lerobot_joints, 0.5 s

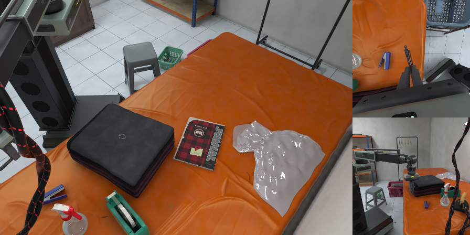R joints 87 283 0 -90 34, 86 -800 969, 0 1 -100, -85 52 1, 9. Torso joints 725. Camera 651 -1316 1778, 3 64 -77, 100 -4 0
{"j1.pos": 87.3, "j2.pos": 283.0, "j3.pos": -0.2, "j4.pos": -90.4, "j5.pos": 34.3, "grip.pos": 8, "t1.pos": 725.5}

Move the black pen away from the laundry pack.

{"j1.pos": 87.4, "j2.pos": 282.8, "j3.pos": -0.2, "j4.pos": -90.4, "j5.pos": 34.3, "grip.pos": 0, "t1.pos": 668.2}
